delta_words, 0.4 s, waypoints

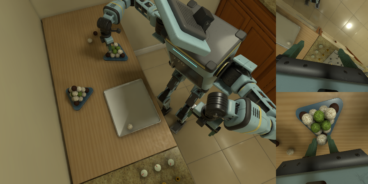R -212 1049 926, -1 100 1, 49 1 -87, 33. L 274 826 281, 0 100 0, 68 0 -74, 110. Base. Camera 1151, 0 88 47, 100 1 0

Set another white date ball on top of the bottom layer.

R right 2 down 2 near 2 tipnear 1 cw 1 close 2 L right 0 B500500500
